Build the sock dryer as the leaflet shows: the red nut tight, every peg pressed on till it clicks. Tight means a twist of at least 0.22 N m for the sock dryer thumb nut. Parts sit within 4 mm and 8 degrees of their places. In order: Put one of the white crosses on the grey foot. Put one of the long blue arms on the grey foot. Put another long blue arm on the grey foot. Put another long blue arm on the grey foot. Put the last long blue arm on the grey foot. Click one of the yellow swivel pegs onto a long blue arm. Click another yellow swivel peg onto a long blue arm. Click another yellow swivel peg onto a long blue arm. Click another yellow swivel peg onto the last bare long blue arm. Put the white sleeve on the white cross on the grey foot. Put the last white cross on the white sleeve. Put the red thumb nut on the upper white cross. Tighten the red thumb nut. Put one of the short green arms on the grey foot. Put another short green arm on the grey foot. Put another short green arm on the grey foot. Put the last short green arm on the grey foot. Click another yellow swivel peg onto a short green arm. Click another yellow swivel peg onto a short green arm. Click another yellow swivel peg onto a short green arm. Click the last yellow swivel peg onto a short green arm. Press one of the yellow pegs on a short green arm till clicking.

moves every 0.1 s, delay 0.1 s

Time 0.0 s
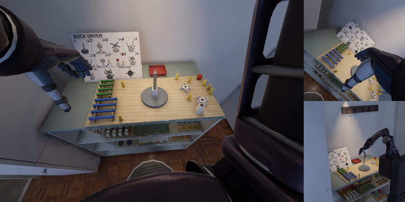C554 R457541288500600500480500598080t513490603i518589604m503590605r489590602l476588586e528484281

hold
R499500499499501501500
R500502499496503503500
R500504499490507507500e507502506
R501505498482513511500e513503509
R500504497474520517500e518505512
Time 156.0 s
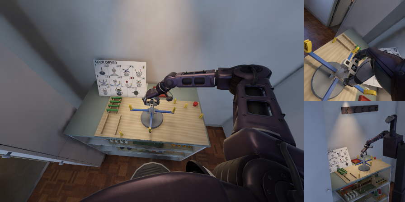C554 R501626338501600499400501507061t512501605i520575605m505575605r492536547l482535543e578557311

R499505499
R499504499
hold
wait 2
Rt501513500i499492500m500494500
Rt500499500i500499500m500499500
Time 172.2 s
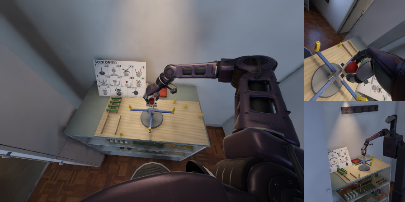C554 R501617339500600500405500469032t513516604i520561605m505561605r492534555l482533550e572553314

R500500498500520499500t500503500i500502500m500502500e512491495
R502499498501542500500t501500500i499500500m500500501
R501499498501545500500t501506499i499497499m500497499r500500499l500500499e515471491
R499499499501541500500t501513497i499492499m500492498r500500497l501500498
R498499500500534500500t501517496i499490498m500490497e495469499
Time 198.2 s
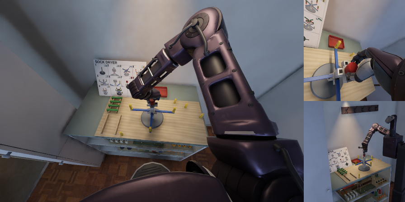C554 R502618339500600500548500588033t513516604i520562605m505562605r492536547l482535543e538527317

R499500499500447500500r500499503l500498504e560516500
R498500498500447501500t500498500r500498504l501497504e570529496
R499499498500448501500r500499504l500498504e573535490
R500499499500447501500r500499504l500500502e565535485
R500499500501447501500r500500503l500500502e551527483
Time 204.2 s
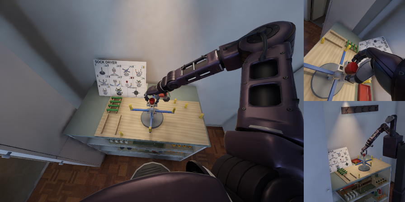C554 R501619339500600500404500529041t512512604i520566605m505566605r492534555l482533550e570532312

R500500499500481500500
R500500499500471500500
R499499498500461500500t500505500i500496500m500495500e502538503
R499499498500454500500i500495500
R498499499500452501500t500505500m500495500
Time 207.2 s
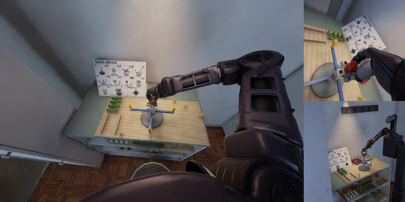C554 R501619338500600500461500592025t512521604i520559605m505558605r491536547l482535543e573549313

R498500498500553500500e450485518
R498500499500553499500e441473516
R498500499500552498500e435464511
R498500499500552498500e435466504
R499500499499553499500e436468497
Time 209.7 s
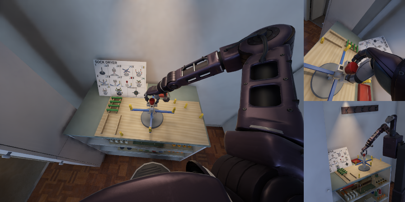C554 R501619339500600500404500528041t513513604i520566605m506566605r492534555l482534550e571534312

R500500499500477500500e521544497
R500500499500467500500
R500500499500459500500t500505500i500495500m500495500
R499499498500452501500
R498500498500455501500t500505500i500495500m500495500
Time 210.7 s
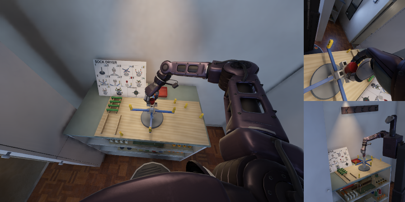C554 R501618338499600500414499449028t513518605i520559605m505560605r492534555l482533550e570555315

Rt502518495i499492498m499492497
R499499499500508500500t502519495i499490498m499490497l501500498
R499499498500519500500t502518495r500500498l501500498e512492495
R499499498500527500500r500500498
R499499499500529500500r500500498l500500498
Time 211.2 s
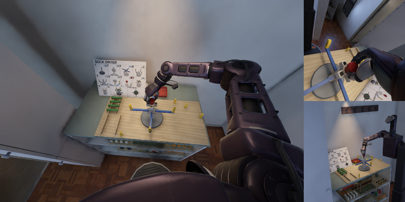C554 R501619338500600500407500463026t513520604i520559605m505558605r492534552l483533547e573553313

R499500499500529500500
R499499499501529500500r500500498l500500498e510481494
R499500499501530500500
R499500499500529500500e500476498
R499499499499529500500r500501498l500501499e501485498
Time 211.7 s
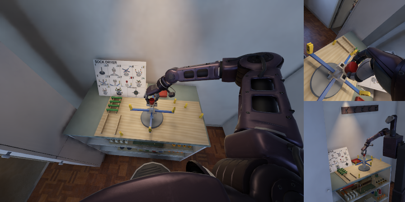C554 R501618339500600501401500513025t513520604i520558605m505558605r492534549l482533545e577543311

R499500498499529500500e506500497
R499500498500530500500
R499500499500530500500
R499500499500530500500
R499499499500530500500
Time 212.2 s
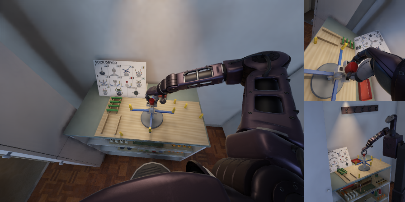C554 R501619338500600499422500562025t512520604i520558605m504558605r492535548l482534544e579549310

R499499500500530500500
R499499500500531500500e491511505
R499499499500530499500
R499499499500530499500e481500510
R499500499500530499500
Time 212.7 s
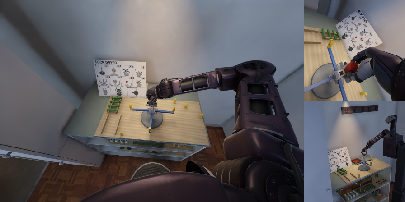C554 R501619338500600499457500590025t511520604i520558605m505558605r492535548l482534544e575553313

R499499499500530500500e475494512
R499499499500529500500
R500499500500529499500
R500500499500524499500t506519495r500501499l500501499e470478509
R500500499500518499500e471471508
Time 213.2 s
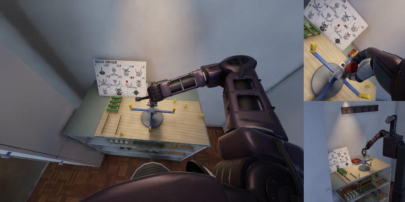C554 R501618338500600500506501600026t510520604i520558605m505558605r492535548l482534544e562549318

R500499499500512500500e480478504
R500499499500510500500e485487503
R501500499500510500500e486490502
R501500499500510499500e486489502
R500500499500510499500t507519495m500491497r499501500e484489501
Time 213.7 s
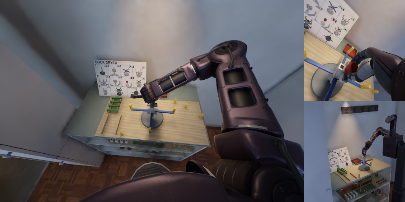C554 R501619338499600500526500597025t510520604i520557605m505558605r492535547l482535543e554542319

R500500499500510500500e487492501
R500499499500497500500e506505500
R500499499500493500500e511508500
hold
hold
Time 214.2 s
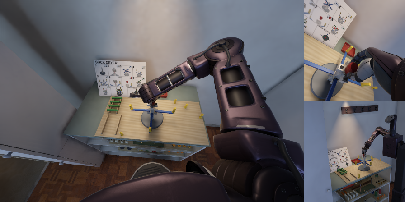C554 R501620338500600500527500596025t512520604i520557605m505558605r491536547l482535543e553542319

hold
R499499499500482500500t503510498i499496499m500496499e509489496
R499498499500464500500t501500500i501500500m500499500
R499498498500454500500t500498500i500502500m500502500e538496489
R499498498500452500500t498496500i500504500m500505500e546511487
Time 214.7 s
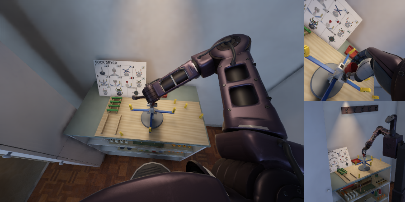C554 R501619339500600500490500599029t515517605i521559605m505559605r491536547l482535543e561538317

R498499498500452500500t497491500i500510500m500511500r500500501l500500501e546516485
R498499498500453500500t499491500i499512500m500512500r500500503l501498502e538513485
R499500498500452500500i500508500m500507500r500499504l500498504e527507487
R499499499500454501500t500498500r500498506l500499503e514495492
R498499499500462501500l500500502
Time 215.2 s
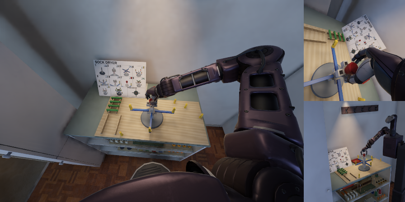C554 R501619338501600500425501566049t512509605i520571605m505571605r491535551l482533546e576542311

R498499500500472501500i500499500m500499500l500501503
R499499500500477500500r500500502e487480503
R499499501500479500500l500500501e498500501
R499500500500475500500l501500501e511527499
R500500498500469500500e517546497
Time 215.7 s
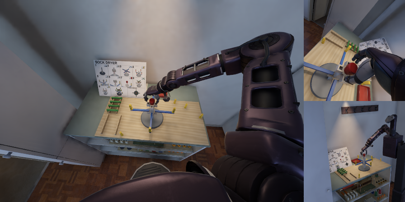C554 R501619339501600500403501526049t512509605i520570605m505570605r491534555l481534549e575540312

R500500498500467501500
R499499498500477501500l500499501
hold
hold
hold
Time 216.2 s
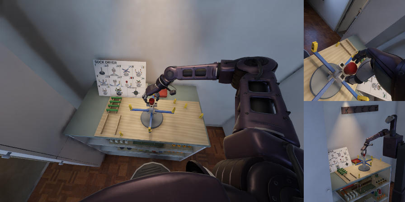C554 R501618338500600500401500490048t512509605i520570605m505570605r491534555l482533550e576550312

Rt500501500i500499500m500499500
R501500499t500502500i500498500
Rt501509499i499495500m500496499r500500499l501500499
R499500498t500503500i499498500m500498500r500499500l501500500
Rt501510499i499494500m500494500r500500499l500500499
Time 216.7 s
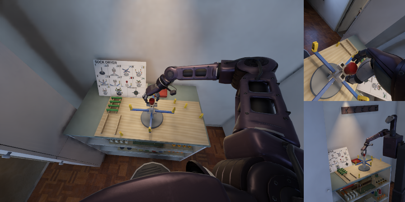C554 R501618338500600500400500490040t513514604i520566605m505567605r491534555l482533550e577550312

Rt500503500i500498500m500498500r500500501l500500501
Rt500499500m500499500
Rt499498500i501495500m500496500
hold
Ri500495500m500496500
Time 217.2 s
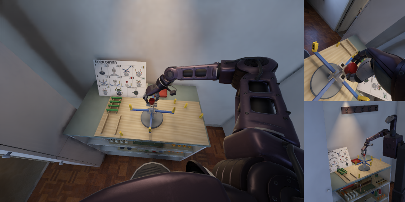C554 R501618338500600500400500490034t513515604i520561605m505563605r491534556l482533551e577550312

Ri500495500m500496500
Ri500495500m500496500
Ri500499500m500496500
Rt500502500i500498500m501500500l500500499
Rt501507499i499496499m500498499r500500499
Rt501514498i499493498m500495498r500500497l501500498
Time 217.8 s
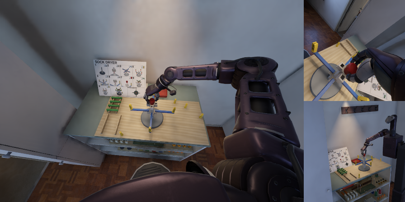C554 R501618338500600500400500490029t512516604i520557606m505559605r491534556l482533550e577550312

Ri499492498m500494498l501500498
Rt501513498i499491498m500493498
Ri499490498m500493498r500500498l501500498
Rt501513497r500500498
Rt501514497i498490497m500493498r500500498l500500498
Rr500500498l500500498
R500500499500501500500t502515496r500500498
R500501499500505500500t502516496m500492497r500500498l500501498
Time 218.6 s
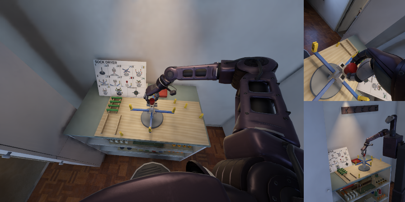C554 R501618338500600500400500490026t512518604i520556606m505557605r492534550l482533545e577550312

R500502499500509500500i499490497r500501498
R500502499500511500500t502518496i499489497m499491497
R500502499500511500500t503518495i498489497r500501498l500501499
R500502499500512500500t505518495
R500502499500512500500m500491497r500501499l500501499
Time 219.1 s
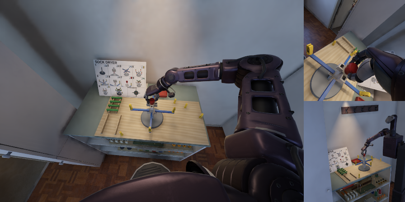C554 R501619338500600500400500509025t509519604i520556605m505558605r492535548l482535543e578548311

R500502500500512500500
R499502500500512499500
R500502500500509499500t509518496r500501499
R500502500500506500500
R500502500500505500500t511519496
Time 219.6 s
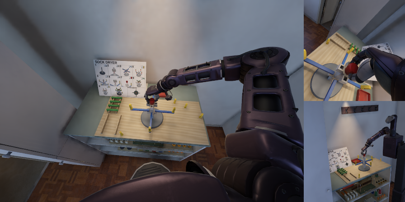C554 R501619338500600500403499523025t507519604i520555605m505558605r492536547l482535543e577543311

R500502500500505500500
R500503500500505500500
R500502500500505500500t512519495
R500502500500505499500
R500502500500504499500t513519495
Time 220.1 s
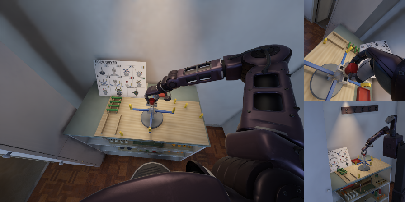C554 R501619338500600501404499530025t508519604i520555605m505558605r492536547l482535543e577542311

R500503500500504500500
R500502500499505500500
R500502499499505500500t513519495i498489497
R500502499500505499500
R500502500500505500500
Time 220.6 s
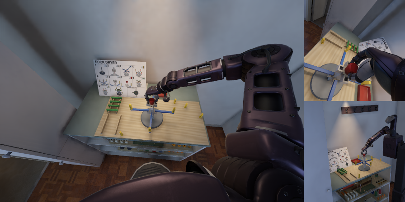C554 R501619338500600500407500536023t516520604i520555605m505558605r492536547l482535543e577542311

R500502500500505500500
R501502500500505500500t503517496m499490497
R501502500500505499500
R501502501500505499500
R501503501500504499500t502516495m500490496
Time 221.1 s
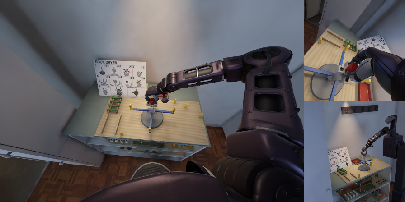C554 R501619338500600500409500542023t516520604i520554605m505558605r492536547l482535543e578543311

R501503501500503500500
hold
hold
hold
R501502501500504499500
R501503501500508499500t502517495i498491497m500490497
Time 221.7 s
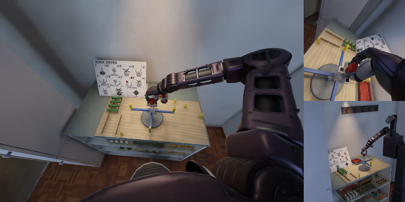C554 R501619338499600500411499545023t515520604i520554605m505558605r492536547l482535543e579544311

R501503501500511499500
R502502501500512500500
R502502502500510500500
hold
hold
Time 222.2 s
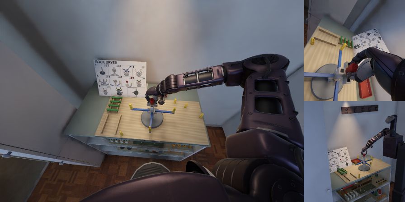C554 R501619338499600501418499557023t512520604i520553605m506558605r492536547l482535543e580548310

hold
R502503501500504499500
R502503501500508499500i498493498
R502502501500512499500
R502503502499513499500
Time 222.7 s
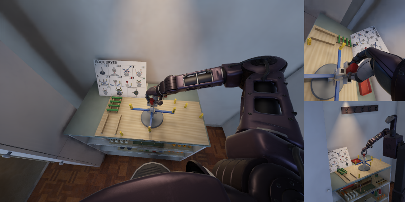C554 R501619338500600501424499565023t510520604i520553605m506559605r492536547l482535543e580549310

R502503502499510500500t507517496m499488496
R502503502500506500500
hold
hold
R500500500500500500500t509517495
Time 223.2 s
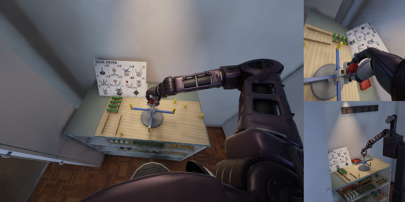C554 R501619338499600501428499569023t510520604i520553605m506559605r492536547l482535543e580551310

hold
hold
hold
hold
R499500499500500500500
Rt510517495m498487495
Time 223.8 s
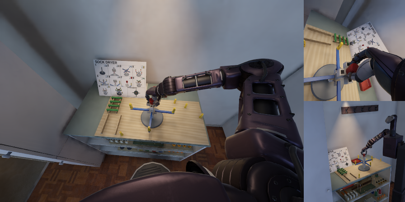C554 R500619338499600501427498568023t511520604i520553605m506559605r492536547l482535543e580551310

hold
hold
hold
R499500499500500500500
hold
hold
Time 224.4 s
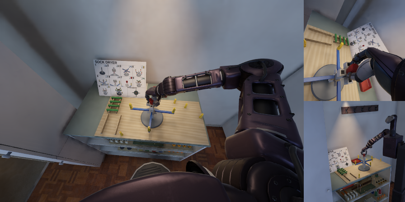C554 R500619338498600501426498567023t512520604i519553605m504559605r492536547l482535543e580551310

hold
Rt506511498i499496499m500493498
Rt501502500i500499500m500499500
Rt500498500i500502500m500502500
Rt500497500i500504500m500504500
Rt501493500i500512500m500508500r500499501l500500501
Rt501490500i500516500m500510500
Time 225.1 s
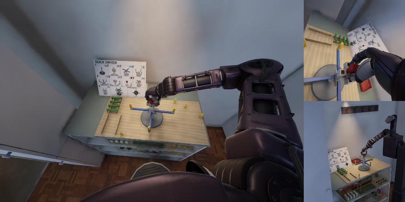C554 R500619338499600501426498568036t512514604i520561605m505565605r492535547l482535543e579551310

R499499499t501494500i500511500m500505500r500500504l500498504
Rm501502500r500499503l500499503
Rr500499506l501499505
hold
Rr500499504l501499502
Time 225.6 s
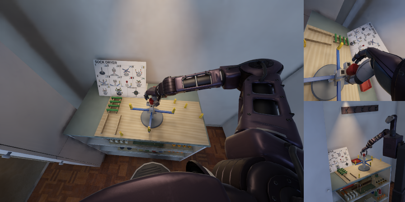C554 R500619338499600501426498568046t512510604i520569605m505569605r492534554l482533549e579551310

Rr500500502l500500501
Rl500500501
Rl500500501
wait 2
R500497500500501500500
R501493501500502499500
R500486502500503499500
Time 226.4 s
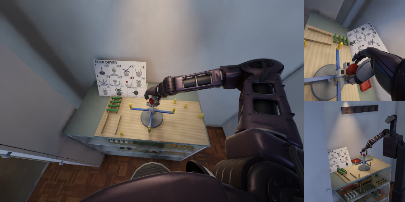C554 R500617338499600501428499569046t512510604i520569605m505569605r492534555l482533550e580550310

R499480504500503500500
R498477511500505500500
R499478519500509500500
R498484527500512499500
R498491531500514499500
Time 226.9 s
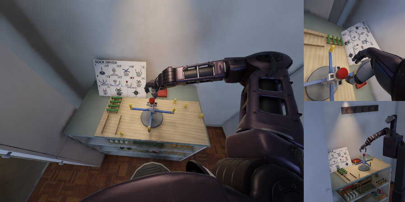C554 R500608345499600501436499577046t512510604i520569605m505569605r492534555l482533550e578545311

R497498531500514500500e485498508
R498504527500513500500e487502507
R499506520501509500500e488503506
R499506511501506500500
R499503504
